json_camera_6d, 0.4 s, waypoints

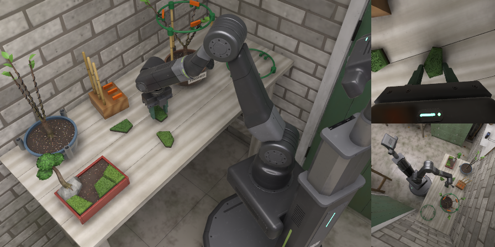R -107 -44 1421, 3 66 75, 82 -44 36, 49. Base. Camera 1062, -2 -66 -75
{"arm": {"position": [-0.107, -0.044, 1.421], "rotation": [-0.573, -0.605, 0.553, 0.819, -0.444, 0.363], "gripper": 0.049}, "base": [0.000, 0.000, 0.000]}

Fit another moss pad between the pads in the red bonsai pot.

{"arm": {"position": [-0.110, -0.049, 1.406], "rotation": [-0.537, -0.627, 0.564, 0.843, -0.415, 0.342], "gripper": 0.047}, "base": [0.000, 0.000, 0.000]}
